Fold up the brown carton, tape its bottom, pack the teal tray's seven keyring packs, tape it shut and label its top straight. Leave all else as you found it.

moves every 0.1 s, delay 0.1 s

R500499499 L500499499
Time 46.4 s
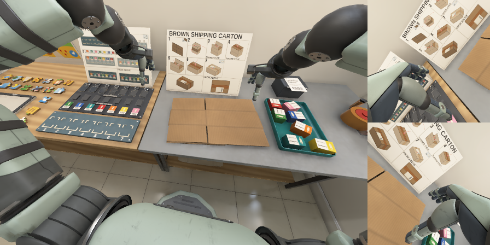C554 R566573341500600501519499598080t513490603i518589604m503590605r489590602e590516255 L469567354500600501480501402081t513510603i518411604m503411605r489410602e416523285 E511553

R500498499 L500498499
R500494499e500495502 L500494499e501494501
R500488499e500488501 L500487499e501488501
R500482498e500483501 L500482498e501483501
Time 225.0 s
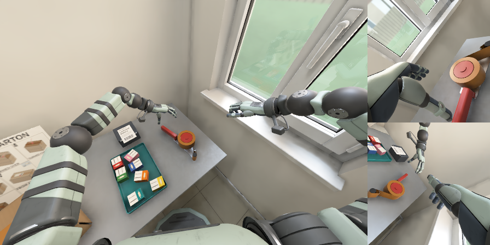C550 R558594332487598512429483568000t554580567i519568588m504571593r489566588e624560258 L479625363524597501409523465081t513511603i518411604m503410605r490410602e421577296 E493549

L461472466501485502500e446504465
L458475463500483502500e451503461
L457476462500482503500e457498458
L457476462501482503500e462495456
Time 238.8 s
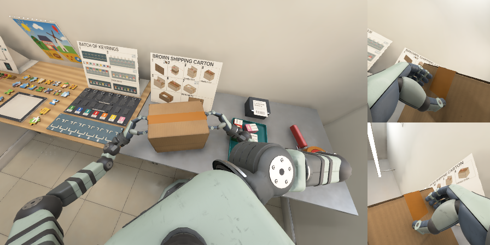C559 R533630330400499492493458590048t513509604i517570606m504570605r490570602e613600269 L458630324599499510510542410048t513491605i518430605m503430605r490429602e399610239 E468558

R495499498 L507499499500501500500
L507499498
Rt498502501m499500500
R495497498499500500500 L507497498498501499500
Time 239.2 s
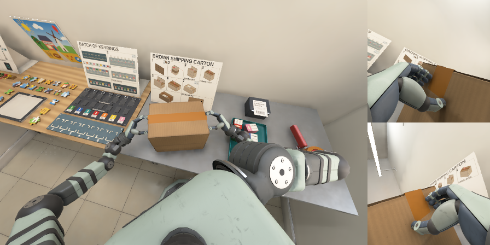C559 R532630330400500492493458590050t514508604i517570606m504570605r490570602e613600269 L459630325599500511510543410049t513491604i518430605m503430605r490429602e399610239 E468558

R496486498490500499500 L507486498489501498500
R496475497479500499500 L507475496479500497500
R495475495472500498500t500504500i500499500m500499500 L506476493472499497500
R494481495468500497500t501509500i500496500m500497500e507459496 L506482492469499497500t502499500
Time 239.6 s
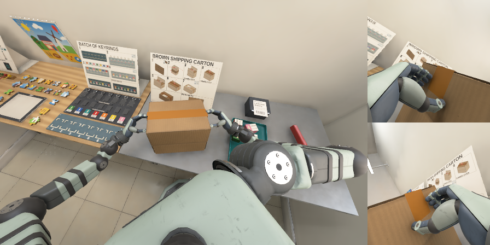C559 R532623330400500491491483598050t512507605i517570606m503570605r490570602e617585270 L459622324599500511511517402049t511492604i518430605m503430605r490429602e391599236 E468558

R494487496466499497500t501515498i500492499m500496499e505465491 L506488493467499496500
R494492496466499497500t501516498i500492499m500496499 L506493493466499495500
R494498496467500496500t501511499i500496500m500499500 L507499492466499495500
R495504496467500495500t500493501i500507501m500504501 L507503490467500495500t501500501
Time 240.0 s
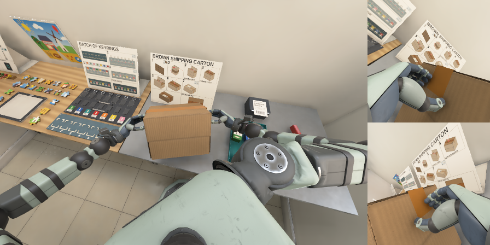C559 R531620329401500489490527596034t513517604i517562605m503566604r490570602e618574267 L459620323599500514513473405049t513491604i518429605m503428605r490429602e387588233 E468558

R495506495467499495500t500488501 L507505490467500495500m500504501
R495507494466499495500t500488501 L507506490466500495500i500502500e501485508
R494507494466499495500t501492500 L507507491466500495500i500501500e503487511
R494507494467498495500 L506506492467499495500m501502501
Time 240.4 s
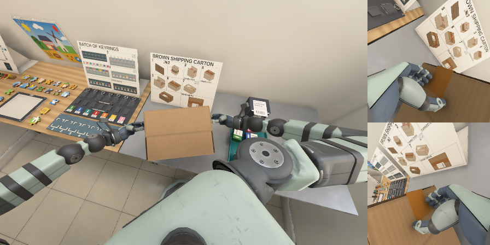C559 R532624328401501488492570571048t512509605i517568606m503570605r490570602e618566269 L459623319599500515511430430049t513492605i518430605m503430605r490429602e385580233 E468558

R494508494467498495500t501495500i501503500 L506507491467499495500m501502501
R494509493466498494500t501496500 L506509490467499495500
R494510493466498494500t501497500i501504499 L506509490467499494500t500498500i500502500m500502500
R495511492467498494500t501498500i500505499 L506510490467499494500t500494500i500504500
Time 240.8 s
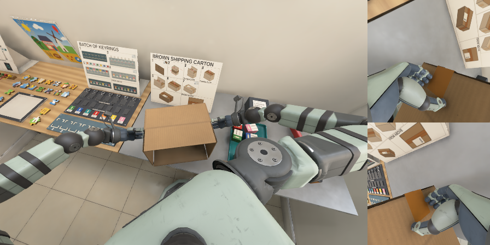C559 R531628326401501485497596528050t513506604i518567605m503570605r490570602e617564277 L459628316599501517506404472049t513492605i518431605m504430605r490429602e387575239 E468558

R495511492467498494500t501500500 L506510490467499494500t500490499i500506500m500503500
R495512493467498493500t500502500 L506511490467499494500t500492499i500503500
R494512493467497493500t500502500 L506513490466499494500t500496500i500501500m500501500
R494513493467498494500t500503500 L505514491466499494500t500501500i500498500
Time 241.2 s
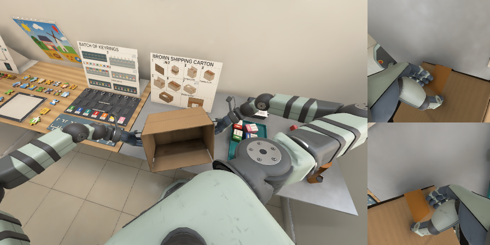C559 R531634324402502482505598479053t513505604i518572605m503571605r490570602e614567289 L460634312598501518497402521038t513484604i518435605m504431605r490429602e392574246 E468558

R494516494467498494500i500499501 L505516491467499493500t500503500i500497500
R495519494467498493500t499503500i500498501m501499500 L506518491467500493500t500504500m500499500
R495520493467498493500t499504500m501498500 L506519492467500493500i500498500
R495520493468499493500i500497500 L505520494469499493500t500504500
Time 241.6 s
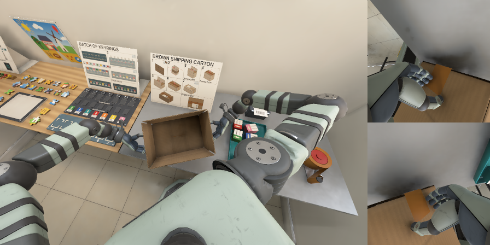C559 R531642322402501480514575436053t513506604i518572605m503571605r490570602e606574304 L460642309598500519488425565040t513485604i518433605m504432605r490429602e400579256 E468558

R495519494474499494500t499505500 L505520495475499494500
R495518496481499496500t499505501i499497500m499500500e474524523 L505518496481500496500i500499500
R495517496487499498500t499506501i499496500 L505516497487500497500
R495516496492499499500 L505514499492500498500
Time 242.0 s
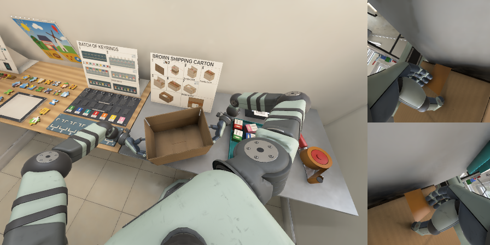C559 R531651321402501480518547414051t513507604i518571605m503569605r490570602e596583315 L460651307598501520483452586043t512487604i518432605m504431604r490429602e412587265 E468558

R495509497496498499500t500506500 L505508499t500503501
hold
Rt500507500i500501500
hold
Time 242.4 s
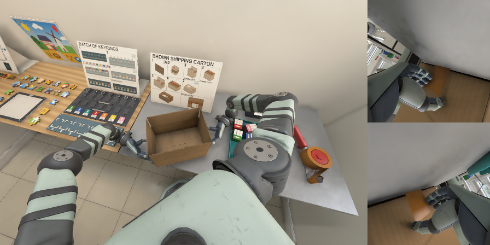C559 R531654321402500479519542411048t513508605i517568605m503569605r490570602e591587319 L460654307598500520483457588044t512489604i517432605m503432604r490429602e416591267 E468558

R496499497501499500500 L503499499
R504497499506499501500 L494497498505500501500
R514493501511498502500t499506499 L484494496511500502500
R519486502518499504500t500500499 L479487494518499504500t500502500i500499500
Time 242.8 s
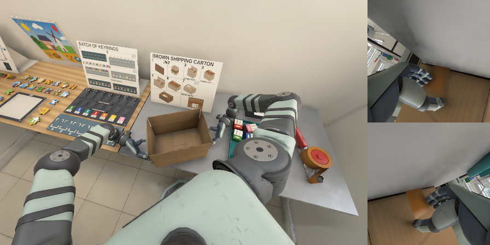C559 R533653321402500479519548414044t513512605i517569605m503569605r490570602e592586317 L458653306598500519483452586046t512490605i517432605m503431605r490429602e415590266 E468558

R517479503524500505500t500496500 L480479494524500505500
R514470502530500506500 L484470495530500507500i500499500
R512464501535500508500 L488464496535500508500
R510461501537500508500 L489460497537500508500
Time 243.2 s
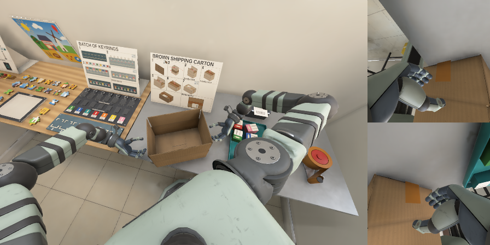C559 R540643323402501479514578440047t512510605i517569605m503569605r490570602e604576306 L451643305598501520488421561048t512491605i517431605m504431605r490429602e399580255 E468558

R510461502538500508500t500499500 L489461497538500508500
R509463502538500509500 L490464497538500509500
R507467501537500509500 L492467497537500509500
R505472500537500508500 L495472498537500508500
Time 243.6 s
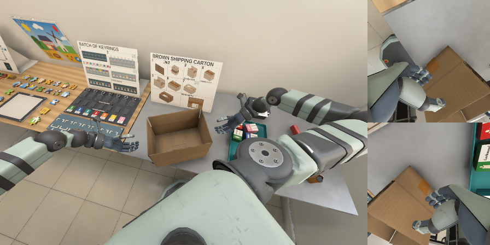C559 R545627324402501479503600493047t512509605i517569605m503569605r490570602e616567283 L446627305598501521500400507048t512491605i517431605m504431605r490429602e386570235 E468558

R502477499538500509500e505497453 L498478498538500508500
R500481498538500509500 L499481498538500508500
R500482498537501509500 L499482497537500508500
R500482498537501509500 L500483497537500508500
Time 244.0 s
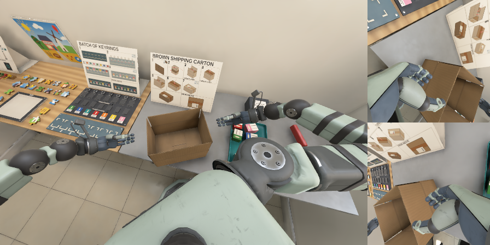C559 R546617325402501479491587548048t512509605i517569605m503569605r490570602e618565262 L445616304598501521512413452048t512491605i517431605m504431605r490429602e381569219 E468558

R501482498537500509500 L501483498538500508500
R501482498538500509500 L501483498538501508500
R500483498538500509500e495517478 L500484498537501508500e501519484
R500483498537500508500e498505492 L500483498537500508500
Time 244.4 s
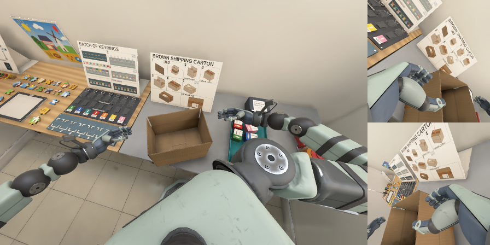C559 R546609324402500480482545587048t512509605i517569605m503569605r490570602e617572248 L446609304598501521519455413048t512491605i517431605m504431605r490429602e380574209 E468558

R501483498537500507500e502494504 L500483498537501508500
R504485499536496503500e504490515 L498485498534504512500
R506487501534493497500e504493517 L495487498530507517500
R508490502532489490500 L493489499526511523500
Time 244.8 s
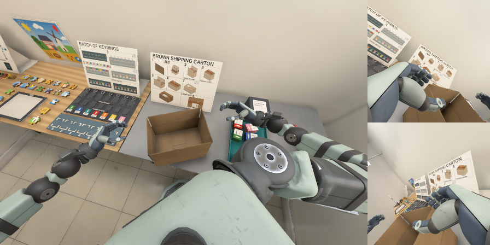C559 R547603324403507477477492597048t512509605i517569605m503569605r490570602e617572248 L445602303598506519519508402048t512491605i517431605m504431605r490429602e381581206 E468558

R510492502531487484500 L491492498522514527500
R510493502530486482500 L489492497520514530500
R510493501530486481500 L489492497519514530500
R510493500530486481500 L490492496519514530500
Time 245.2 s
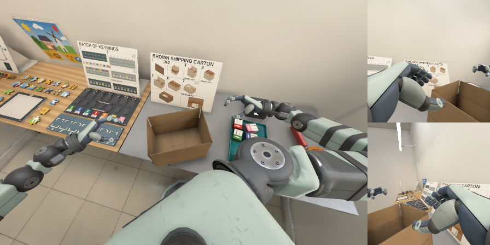C559 R551600325414542470453458578048t512509605i517569605m503569605r490570602e618564255 L440600302591542508489542410048t512491605i517431605m504431605r490429602e380574209 E468558

R510493500530486481500 L490493496519514531500
R510493500531486481500 L490493496520514531500
R509493500529487482500e490469503 L492493496518513528500
R505496499518492489500 L495496497511508517500
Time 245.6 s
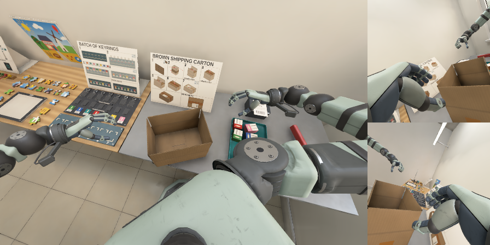C559 R556599326437576482426449543048t512509605i517569605m503569605r490570602e615550260 L435599301565575509449552431048t512491605i517431605m504431605r490429602e381562211 E468558

L498498497504503506500
hold
hold
hold
hold
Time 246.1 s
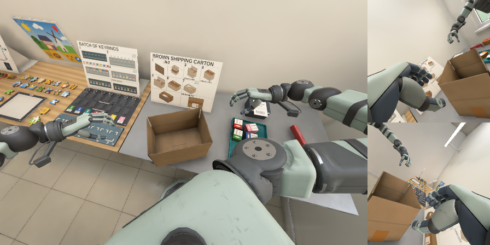C559 R557598326443581487420450534048t512509605i517569605m503569605r490570602e613545260 L434598301558581511441551437048t512491605i517431605m504431605r490429602e382558211 E468558

L501500500
R500500500 L501501501
hold
hold
hold
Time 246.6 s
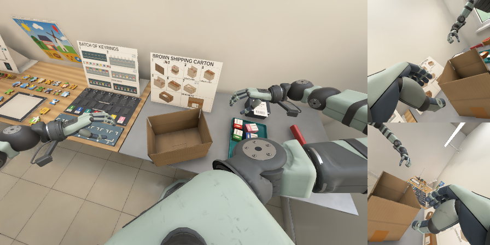C559 R557598326443581487421450534048t512509605i517569605m503569605r490570602e613545260 L434598301558581511441551437048t512491605i517431605m504431605r490429602e382558212 E468558

R500499498
B499501497
B498505488
L500499498 B495511476
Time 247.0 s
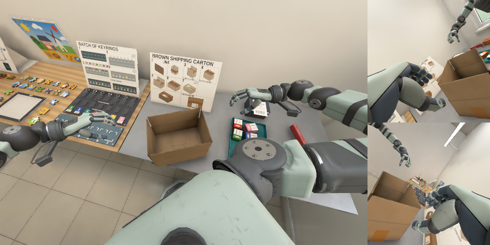C559 R557598326443581487421450534048t512509605i517569605m503569605r490570602e613545260 L434598301558581511441551437048t512491605i517431605m504431605r490429602e382558211 E468558

B492516464
B490521452
B489525442
B488529435
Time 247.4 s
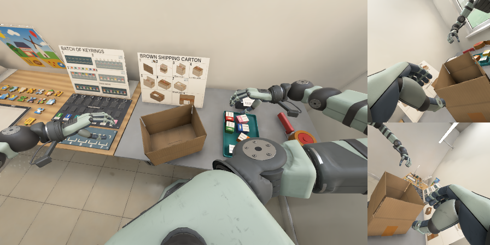C559 R557598326443581487421450534048t512509605i517569605m503569605r490570602e613545263 L434598301558581511441551437048t512491605i517431605m504431605r490429602e382558210 E468558

B487531430
B486533426
B486534424
B486533425
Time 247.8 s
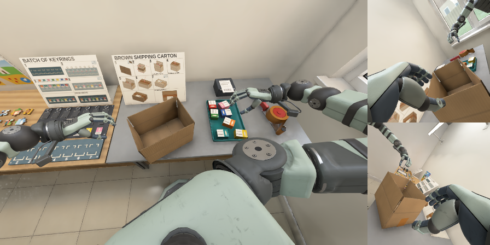C559 R557598326443581487421450534048t512509605i517569605m503569605r490570602e613545265 L434598301558581511441551437048t512491605i517431605m504431605r490429602e383558210 E468558

B487531428
B488529434
B489526442
B490521452
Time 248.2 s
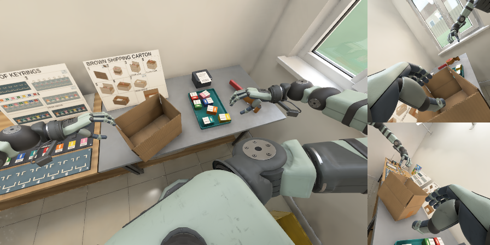C559 R557598326443581487421450534048t512509605i517569605m503569605r490570602e613545264 L434598301558581511441551437048t512491605i517431605m504431605r490429602e383558211 E468558

B492516462
B495511474
B497506487
hold
